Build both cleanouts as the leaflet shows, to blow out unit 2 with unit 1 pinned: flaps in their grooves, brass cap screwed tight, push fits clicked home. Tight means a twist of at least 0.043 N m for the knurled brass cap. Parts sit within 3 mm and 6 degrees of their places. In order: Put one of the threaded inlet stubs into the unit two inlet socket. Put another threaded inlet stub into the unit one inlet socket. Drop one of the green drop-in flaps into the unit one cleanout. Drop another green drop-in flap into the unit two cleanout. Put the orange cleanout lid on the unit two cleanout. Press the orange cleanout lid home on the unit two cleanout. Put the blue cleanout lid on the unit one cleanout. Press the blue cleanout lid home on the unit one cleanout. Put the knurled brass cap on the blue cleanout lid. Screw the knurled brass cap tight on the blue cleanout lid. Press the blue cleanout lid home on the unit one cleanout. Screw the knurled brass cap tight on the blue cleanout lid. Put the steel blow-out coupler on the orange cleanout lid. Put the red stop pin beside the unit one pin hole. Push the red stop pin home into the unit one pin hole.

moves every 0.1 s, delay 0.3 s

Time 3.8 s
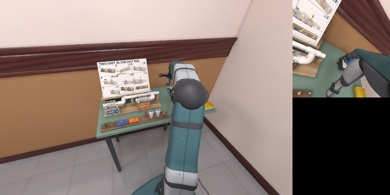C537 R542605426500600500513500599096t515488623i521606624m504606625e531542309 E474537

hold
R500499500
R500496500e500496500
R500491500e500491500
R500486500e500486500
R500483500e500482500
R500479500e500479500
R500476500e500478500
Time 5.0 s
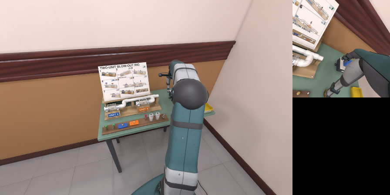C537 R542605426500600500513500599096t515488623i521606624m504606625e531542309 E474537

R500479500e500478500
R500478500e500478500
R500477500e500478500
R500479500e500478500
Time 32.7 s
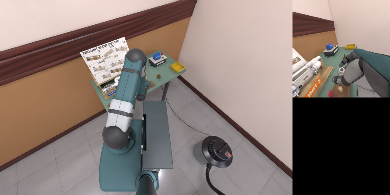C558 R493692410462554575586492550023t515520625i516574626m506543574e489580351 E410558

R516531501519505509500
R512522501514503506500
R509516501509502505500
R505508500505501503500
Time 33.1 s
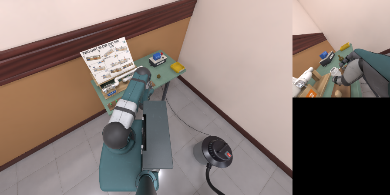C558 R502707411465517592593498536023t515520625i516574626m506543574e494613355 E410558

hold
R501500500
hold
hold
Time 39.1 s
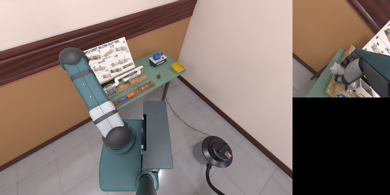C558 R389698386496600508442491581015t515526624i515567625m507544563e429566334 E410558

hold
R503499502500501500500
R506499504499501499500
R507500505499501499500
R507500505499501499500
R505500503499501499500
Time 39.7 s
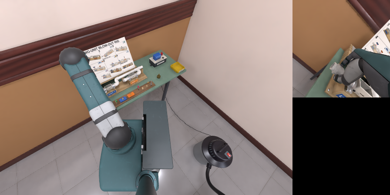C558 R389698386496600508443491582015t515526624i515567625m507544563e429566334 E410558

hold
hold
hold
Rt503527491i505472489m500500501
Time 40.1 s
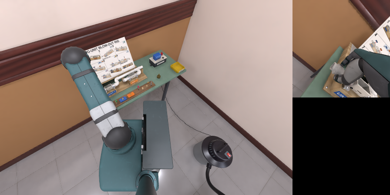C558 R392698388498600506444494582015t515526624i515567625m507544563e430566335 E410558

Rt505540482i508459479
Rt505542480i505458477
Rt506543479m500501500
R499500501
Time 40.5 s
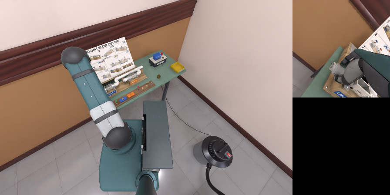C558 R392698388498600506444494582014t515526624i520566626m507544563e430566335 E410558

Rt508543479i506459477m500500499
hold
R501500501499500499500
R503500503498500498500
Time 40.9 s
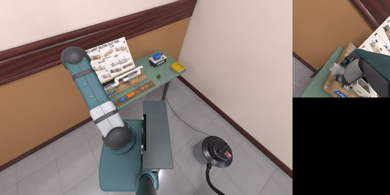C558 R392698388498600506444494583014t513527624i517566625m507545563e430566335 E410558

R505500504498500497500
R506500505497500497500
R507500506496501497500
R507499506496501497500
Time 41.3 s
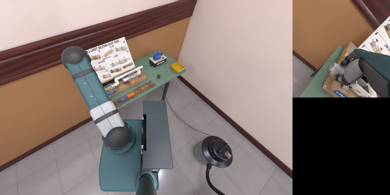C558 R393698389500600505444496583014t513527624i516566625m507545563e431566335 E410558

R508500505497500497500
R508500505498500498500
R508500505
R507500504499501499500
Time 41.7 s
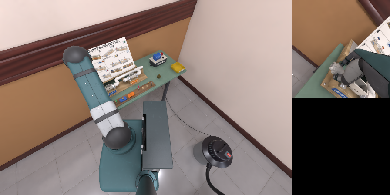C558 R395698390504600500444502583014t517527624i517566625m507545563e432566336 E410558

hold
hold
R502501500502500502500t500534486i504467485
R499501497504500503500t500512497i501488497
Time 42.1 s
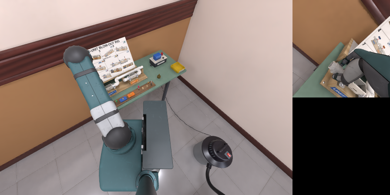C558 R396698391506600498444504583014t520526624i517566625m507545563e433566336 E410558

R498500496t500499500i500501500
R499501498501500501500t500497500i500503500
Rt501495500i501504500
R500499499t499491500i500508500m500499505
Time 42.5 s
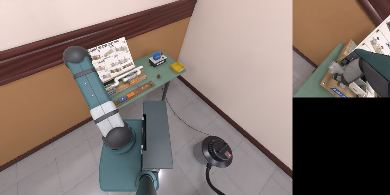C558 R394698390503600502444500583015t519526624i517567626m507545563e432566336 E410558

R500491499t497493500i499508500m500499506
R500481498t496497500i498503500m500500506
R501470497m500500506
R502465496t498501500m500500506
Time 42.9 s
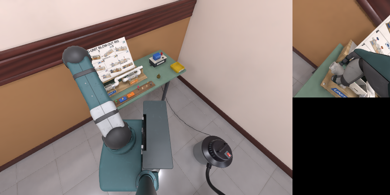C558 R394698390502600502444500583025t519519624i517574626m507544565e432566336 E410558

R503468496t499501500
R503476496
R502487497
hold
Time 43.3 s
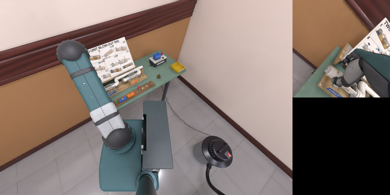C558 R395686388502600502444499583027t515518624i515575626m507544573e435557331 E410558

hold
hold
R508502492t500505500i500494500
R517505483500500499500
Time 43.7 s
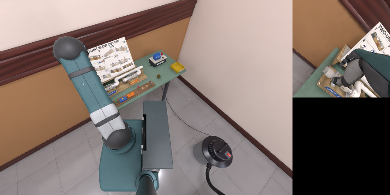C558 R395681387502600502444500583026t515518624i515575626m507544574e437552327 E410558

R526511474501499498500i500494500
R533517468501499498500t500504500i500495500
R535525466501500498500t500504500
R532530468501500498500t500504500
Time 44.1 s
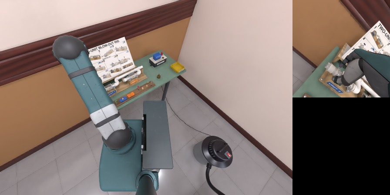C558 R400682383503600502444500583020t515522624i515571626m507544574e438551326 E410558

R526532474501500498500i500495499
R519530482t500508498i501490497m500500498
R513524488t500501500i500501500m499500500
R509517492500500499500i500504501
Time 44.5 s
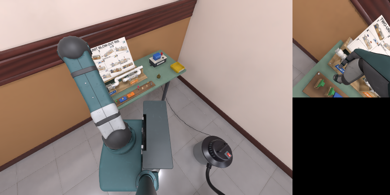C558 R413693370506600504443500582014t515526624i515567626m507544574e439553329 E410558

R505508496m500500501
R502503499
hold
hold
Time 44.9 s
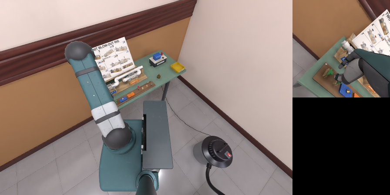C558 R419702365507600505443500582011t515528624i516565625m506544574e437561335 E410558

hold
R498505500500499500500
R497511500
R497516501501499500500
R498518501
R500517501
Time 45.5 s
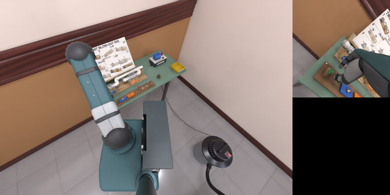C558 R419702365507600505443500582012t515528624i516566626m506544574e437562336 E410558

R501513500
R501507500
R500502500
hold
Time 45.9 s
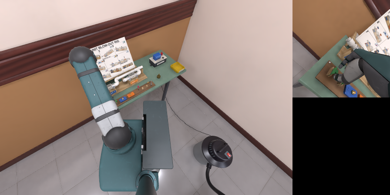C558 R418710365507600506442500582012t515528624i516566626m506544574e434569339 E410558

hold
Rt500505500i500495500
hold
Rt500505500i500494500
Rt500504500i501494500
